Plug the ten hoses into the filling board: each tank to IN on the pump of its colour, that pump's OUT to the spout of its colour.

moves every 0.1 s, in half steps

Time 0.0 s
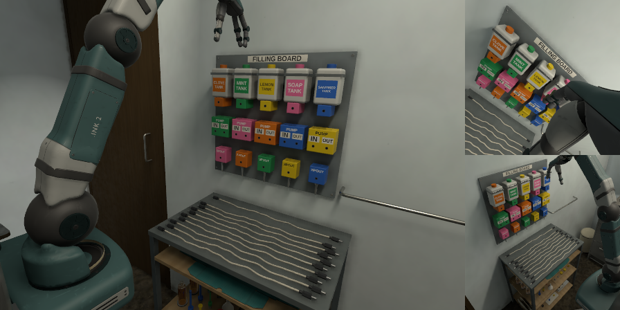C516 R496474454501600499563500578096t515488623i521606624m504606625e442487382

hold
B505500503
B518500509
B534501518
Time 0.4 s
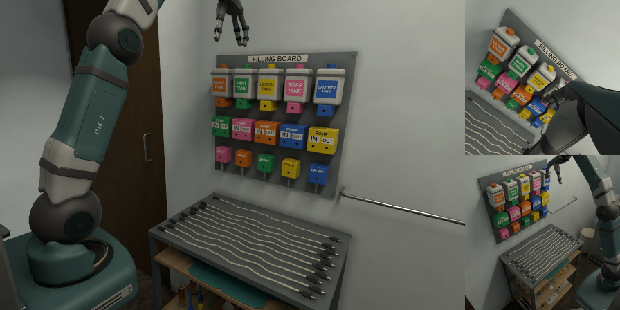C516 R496474456501600500562500579096t515488623i521606624m504606625e443487385

B547501525
R504504509 B552501527
B549501525
B540501521
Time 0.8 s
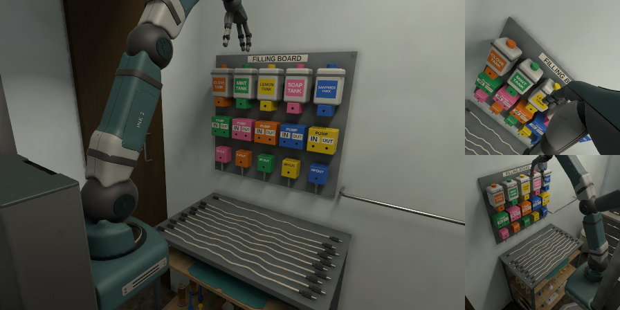C516 R501475480501600499556500583096t515488623i521606624m504606625e452487403

B524500513
hold
hold
R496496491
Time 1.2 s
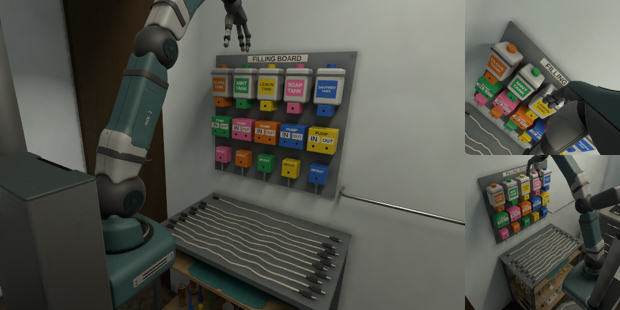C516 R501474485501600500554500584096t515488623i521606624m504606625e455487409

hold
hold
hold
hold
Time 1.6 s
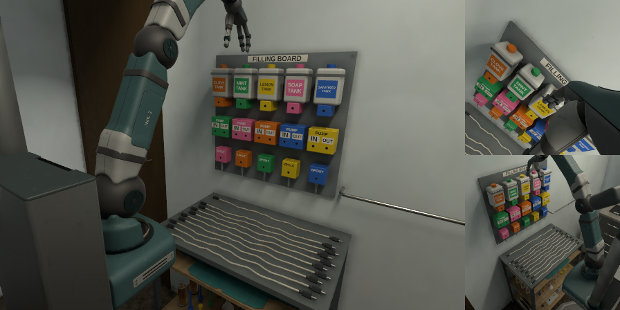C516 R501474486501600499554500584096t515488623i521606624m504606625e454487409

hold
hold
hold
hold
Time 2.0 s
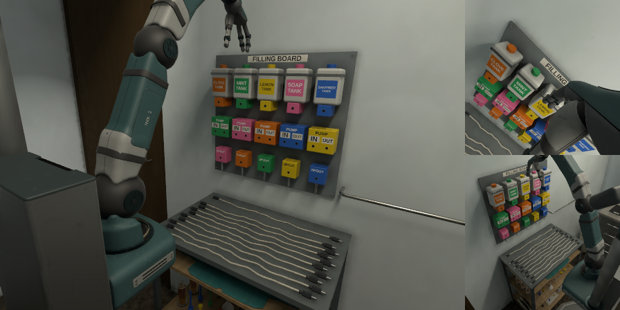C516 R501474486501600499554500584096t515488623i521606624m504606625e454487409

Ri499500500m500495500
Ri497500500m500471496
Ri495500500m501447477
Rm502448460
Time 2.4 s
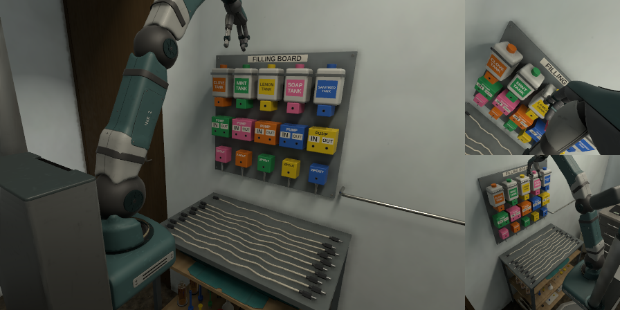C516 R501474486501600499554500584081t515488623i517605624m505562612e454487409

Ri497500500m502470456
Rm501490472
Rm500499489
Rm500499497
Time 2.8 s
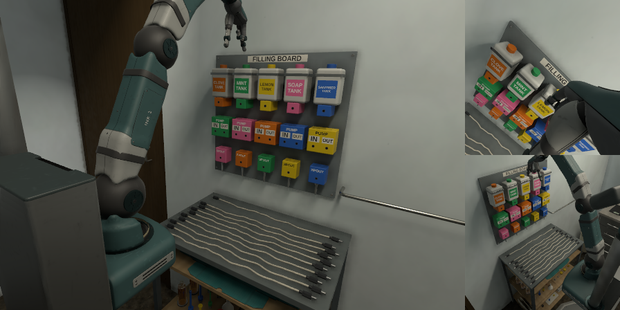C516 R501474486501600499554500584072t515488623i515605624m506544576e454487409

hold
Re495494493
R500502500e489482483
Re483470476
Re480462469
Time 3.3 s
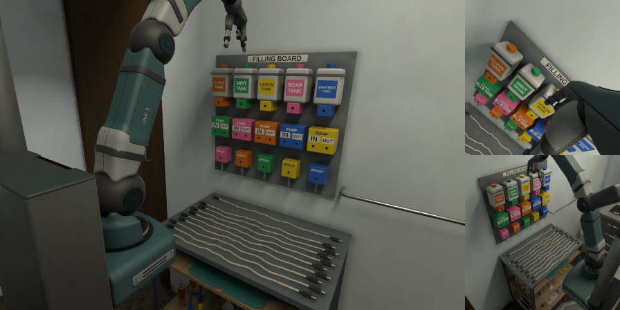C516 R501475486501600499554500584072t515488623i515605624m506543575e453483406

Re479456467
Re479452467
Re479448467
Re480448469
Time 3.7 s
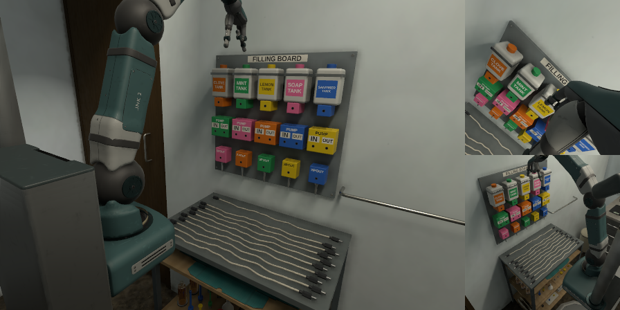C516 R501475486501600499554500584072t515488623i515605624m506543575e448474399

Re481450473
Re485454476
Re488460481
R500498500e491466486
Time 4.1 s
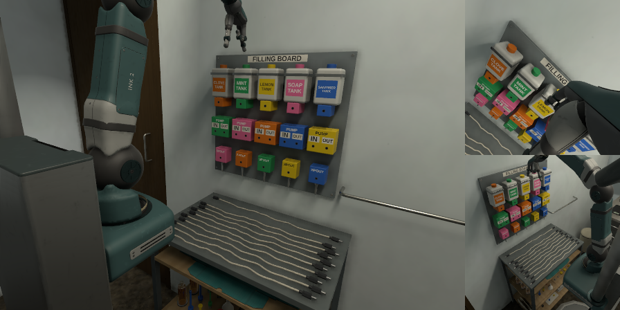C516 R501475486501600499554500584072t515488623i515605624m506543575e445464394

Re492472488
hold
Re497490495
hold
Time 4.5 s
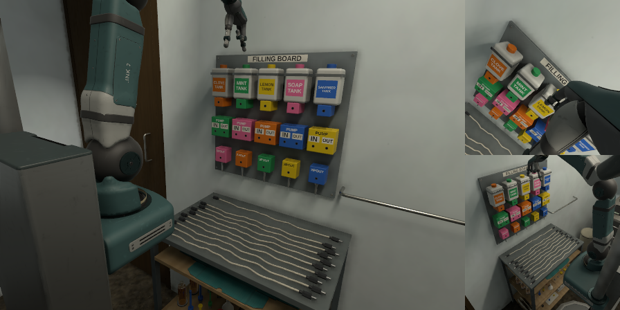C516 R501474486501600500554500584072t515488623i515605624m506543575e444460393

hold
hold
hold
R482488470498496498500t500511501i500485501
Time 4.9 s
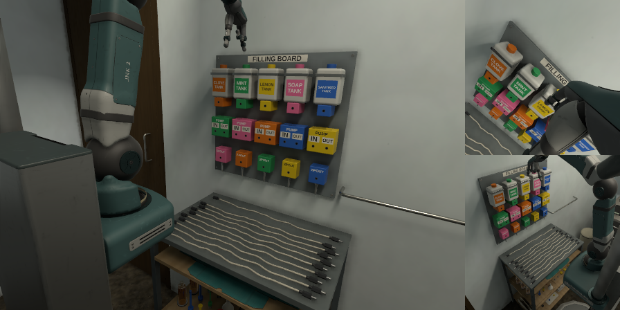C516 R501474486501600499554500584071t515488623i515604624m506543575e444460393

R462476439497490495500i500484500
R446466417493488494500t500513500i500486495
R442466410488486497500t500510496i500486482
R445470412479486502500t500512489i501489484
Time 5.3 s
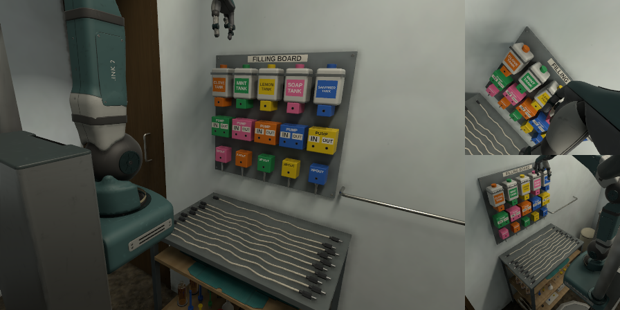C516 R491469471504600495548502588045t515503623i515583618m506543575e436459381

R451478412474486507500t500512484i501491490
R468502411469490510500t501510487i502490498
R490530412471496510500t501512492i501488500
R520560429476504509500t501510497i501489500
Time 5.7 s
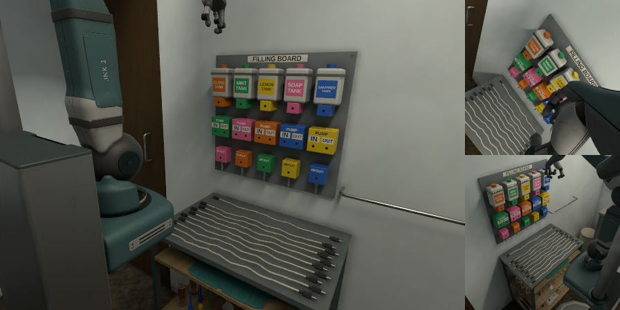C516 R484470450500597475541523588020t516520607i517567608m506543575e432459375

R542580446482510506500t501512499i500495500
R554592458489512504500i501497500
R559594462491512502500
R559592462496512499500t500497499i501496498m500500499
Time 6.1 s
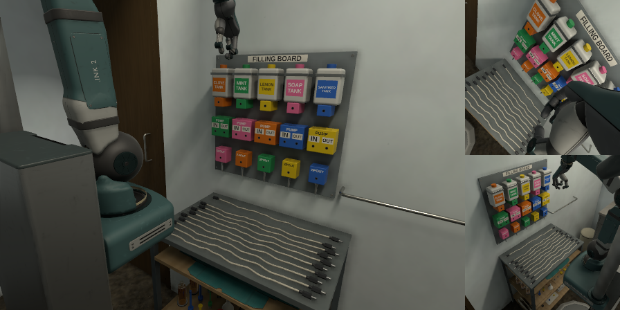C516 R495489441494594468547531582008t517530607i518563608m506543575e428460373

R559592462498512498500t501506496i502487494m500500497
R558592459498512498500t500502500i499500500m500501500
R558592459498512498500i499504502
R557592461499512496500t500499502
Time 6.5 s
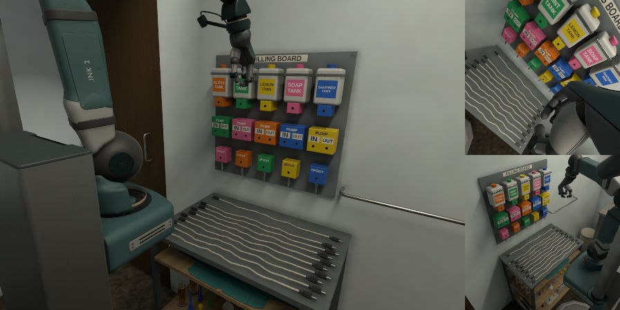C516 R506509434492594467555532577006t517532606i518561607m506544574e426460374

R559592462499510494500
R557592461502510492500
R557592461502510490500
R556592459503510486500
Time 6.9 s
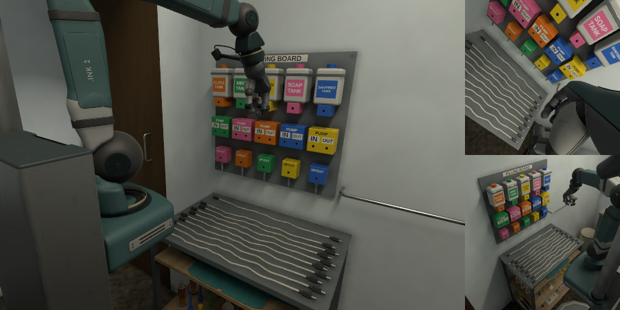C516 R517528426495595468562528573007t518532607i518562608m506544574e427459376

R556592459504508482500
R554592460507508477500
R554592460508508473500
R554592460506506471500
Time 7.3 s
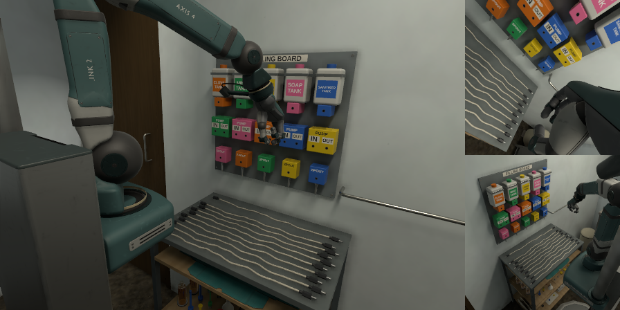C516 R528547418508596472570515570007t518532607i518562608m506544574e430459379

R554594460504506470500
R554594460504506474500
R555592463500506480500
R555592463499506487500
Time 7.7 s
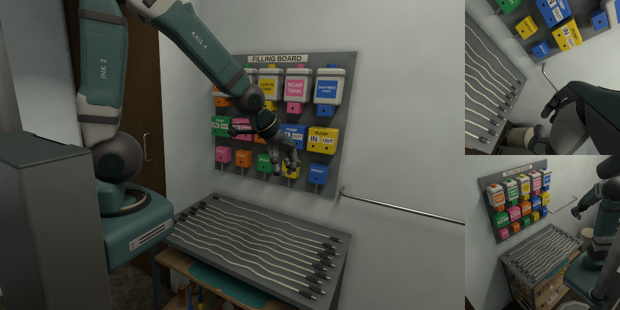C516 R539566411521594472574503567007t518532607i518562608m506544574e441459383

R557594463495506493500
R555596463495504495500
R553596464495504495500
R546598469495504495500
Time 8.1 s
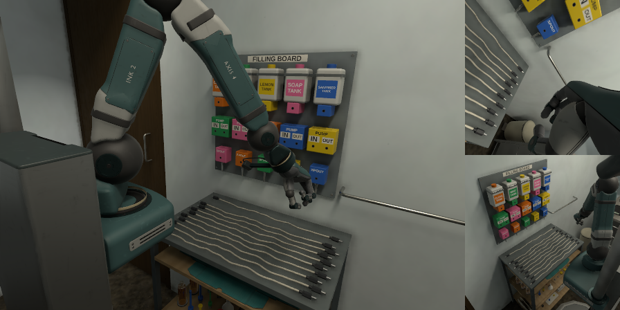C516 R550586403523592468577503564007t518532607i518562608m506544574e464463388

R538604474495502495500
R529610480495500495500
R517612485497498495500
R506612491497498493500
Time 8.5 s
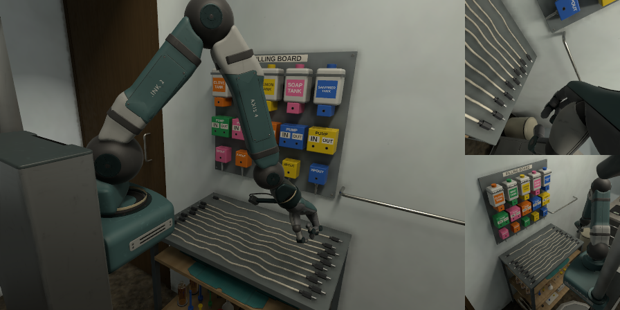C516 R555609399525591466577503564007t518532607i518562608m506544574e486475390

R499612494497498493500
R497614495497496493500
R497612495497496493500
R497598497
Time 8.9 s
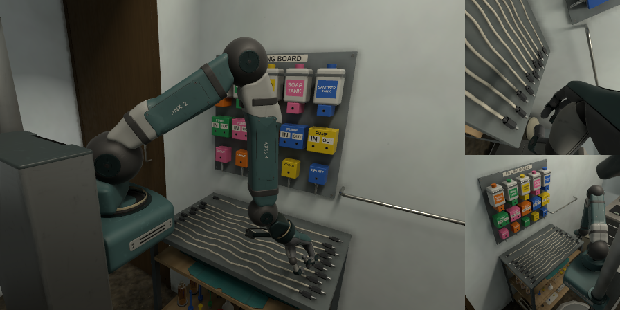C516 R554632398529589464576501566007t518532607i518562608m506544574e505494393

R497578497499498496500
R498544500498498498500
R498516502
hold
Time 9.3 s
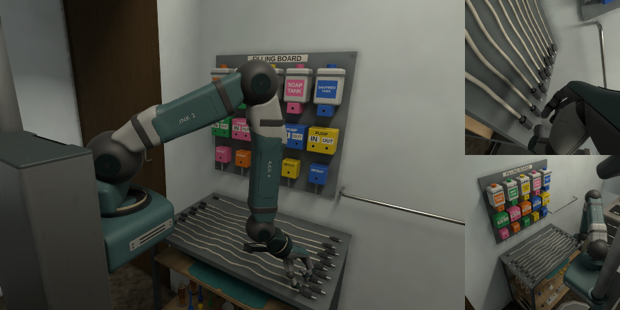C516 R554640398531588464575501566007t518532607i518562608m506544574e511504394

hold
R500500500
hold
R497514503
R490540508500498500500
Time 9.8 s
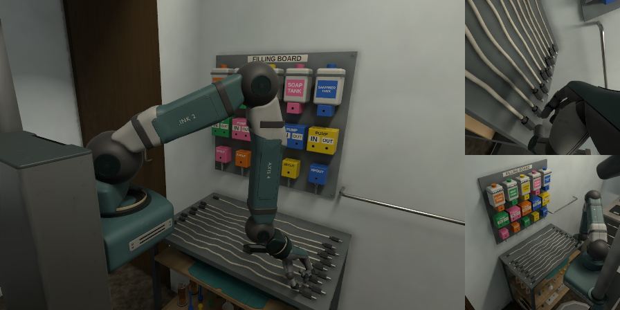C516 R553642398531588464575501566007t518532607i518562608m506544574e511505394

R482550506
R480540500
R481522494
R482510490500502500500
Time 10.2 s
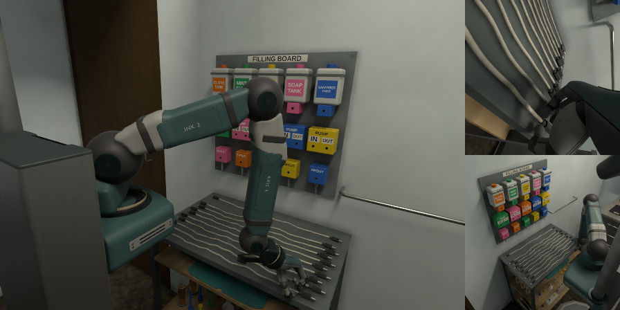C516 R550649398531588464574501567007t518532607i518562608m506544574e515512395

R483504486500502500500
R483500486500504500500
R490500490500502500500
R500500500
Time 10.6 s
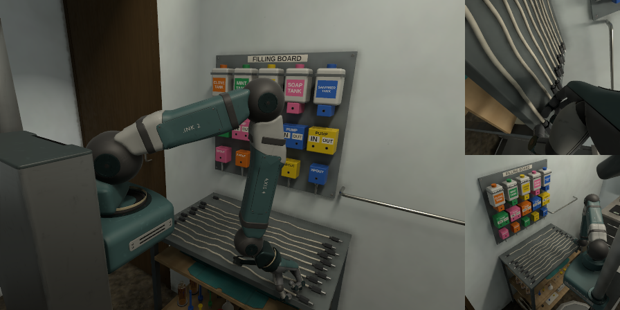C516 R547650396531588464575501566007t518532607i518562608m506544574e515513394

R505502505
R505504505
R503506503
hold
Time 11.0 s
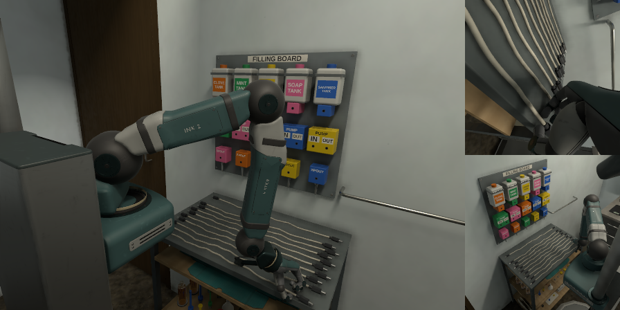C516 R548650396531588464575501566007t518531607i518562607m506544574e515514394

hold
R500504500t500501499
R500506500
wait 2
Ri500496501
hold
Rt500501500
Ri500496500
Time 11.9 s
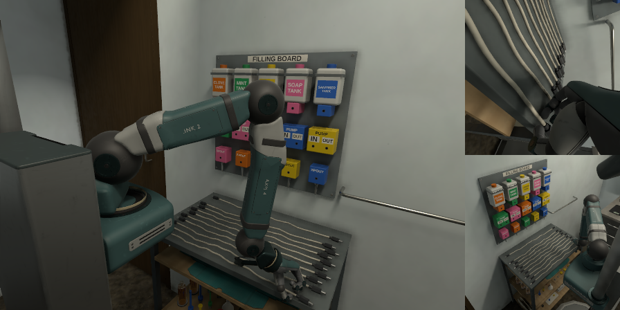C516 R548650397531588464575500566006t517531607i518559607m506544574e516514394

Ri500495500
hold
Ri500496501
Ri500496501
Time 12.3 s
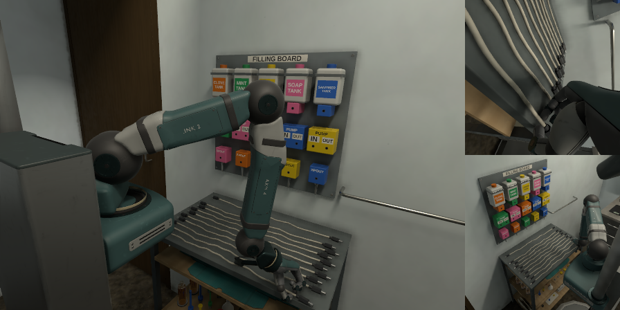C516 R548650397531588464575500566004t517531608i519556607m506544574e516514394

hold
Ri501496500
Ri501496500
hold
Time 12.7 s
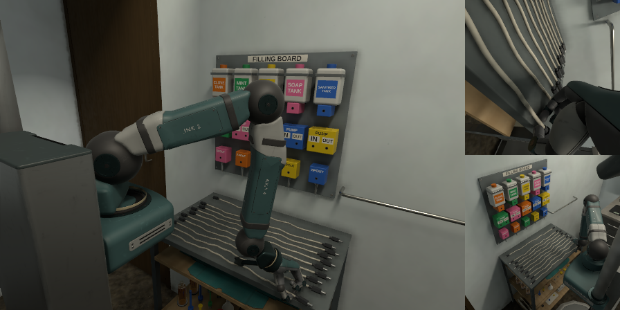C516 R548650397531588464575500566002t517531608i520552607m506544574e515514394

Ri500497500
Ri500497500
Ri500497500
Rt501508496i501496498m500500499
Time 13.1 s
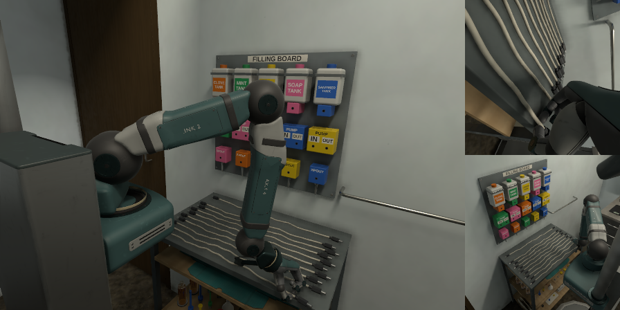C516 R548650397531588464575500566001t517531608i520550607m506544574e515514394

Rt502514493i502491495m500500497
Rt503519489i503487491
R502502500i503487491m500500497
R502494498t502518489i503487491m500500497
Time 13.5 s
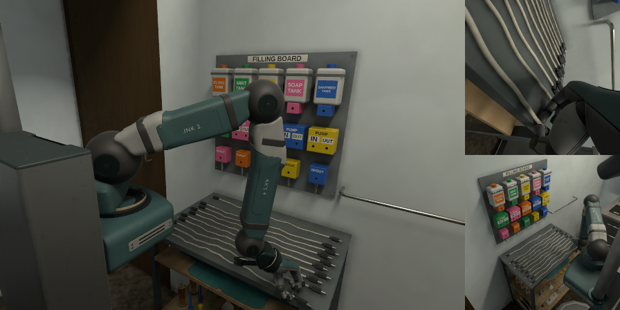C516 R548650396531588464575500566000t517533608i520549607m506544571e515514394

R500480498t502519489m500500497
R501466496i503486490m500500497
R497452493t502517491i503488492m500500497
R496440491500502500500t501512493i502491494m500500497
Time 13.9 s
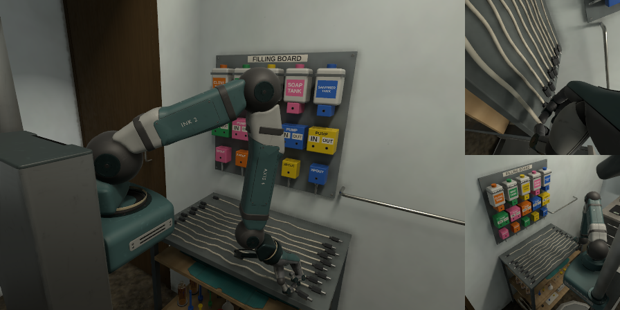C516 R547643396531588464575501566000t517534608i520549607m506544567e513508394

R495448493t501510495i501493496m500500497
R497474495m500500497
R500494498i501493496
Rm500501498
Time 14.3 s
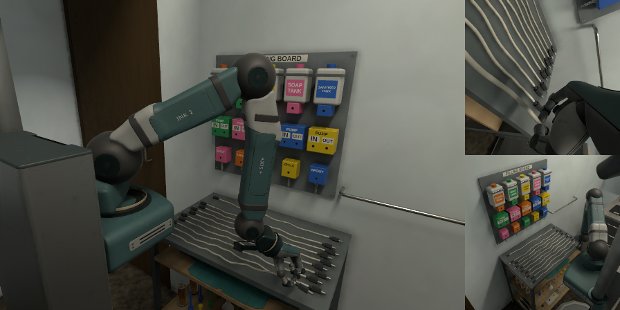C516 R547637395530588464576501565000t517534608i520549607m506544563e509501393

hold
hold
hold
hold
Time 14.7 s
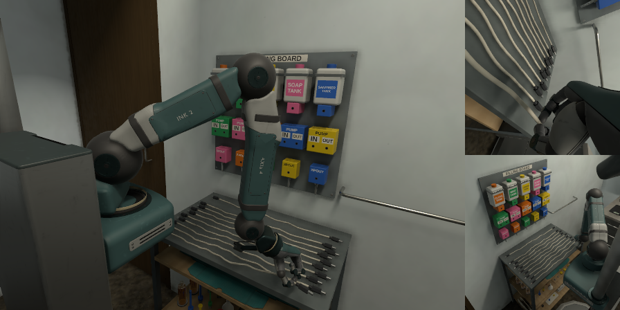C516 R547638395530588464576501565000t517534608i520549607m506545562e509501392

R497472524493486503500
R492442547487474505500
R488426563483466504500t501511494i501492495
R488426563483466504500t501510495i501493496
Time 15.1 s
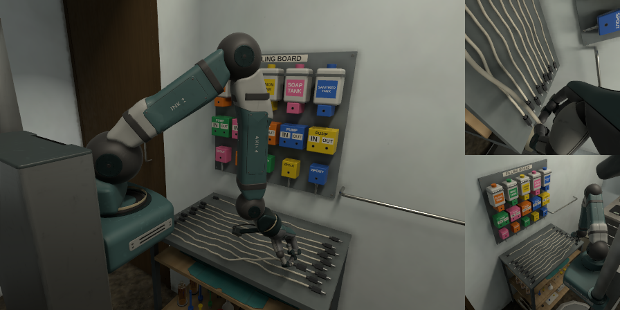C516 R546628403534586462565508576000t517534608i520549607m506545562e502491397

R490426563483466504500
R490426563483466504500t501511494i501492495
R488426565483466504500i501493496
R488424565483466504500i501492495
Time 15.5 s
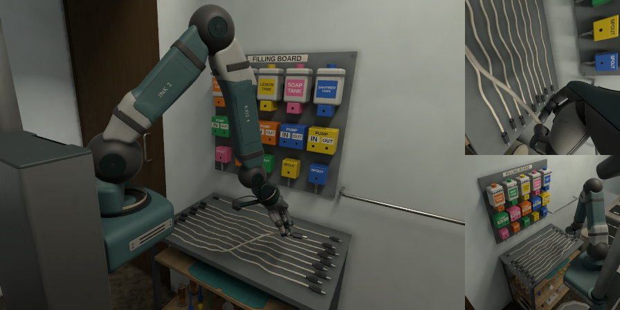C516 R544612415541582461544520588000t517534608i520549607m506545562e487478400

R490426565483464504500i501492495
R490426567485464503500
R488428567485466503500t501513493i501491494
R486430566485466503500t502514492i502489493
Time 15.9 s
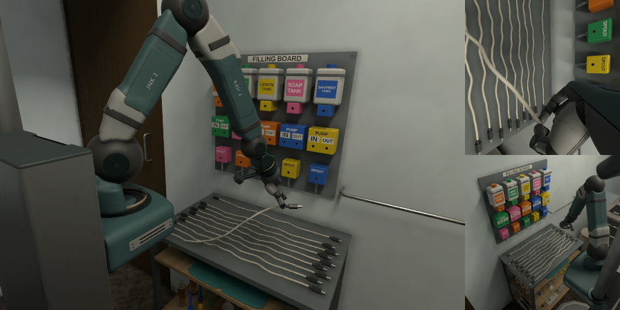C516 R542595430550578463517533593000t517534608i520549607m506545562e473469400

R485430568485464503500t502516491i502488492
R483432570485464503500t502514492i502489493
R481434570485464501500t502513493i502491494
R481436570485464501500t502514492i502489493
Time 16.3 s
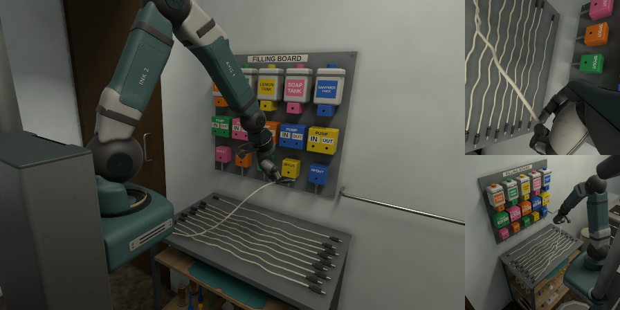C516 R539581445558575469492543590000t517534608i520549607m506545562e463465400

R481436570485464501500t502513493i502491494
R480436571485464501500t501511494i502492495
R480434571485464501500t501513493i502491494
R479434571485464501500t502514492i503489493
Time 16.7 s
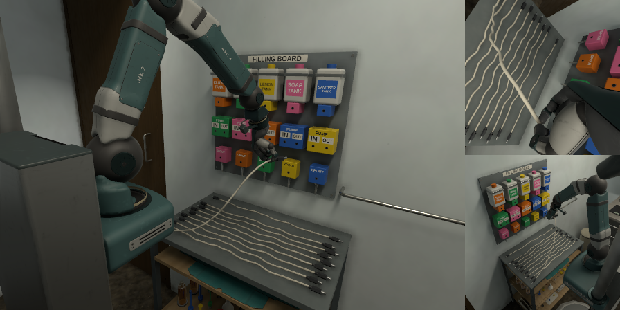C516 R536567459565573477469552580000t517534608i520549607m506545562e458464401

R480434571486464499500t502516491i503488492
R480436575488464499500t502518490i503487491
R482446582487464501500t502519489i503486490
R483466586485464501500
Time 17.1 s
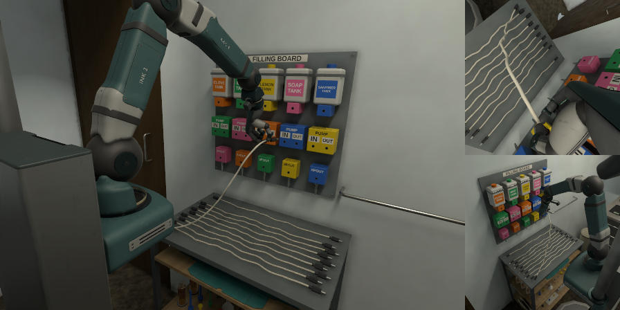C516 R532554476569571488450559563000t517534608i520549607m506545562e457464404

R490500594487468503500
R494532595489474504500
R498548585491480502500
R500546567493486503500
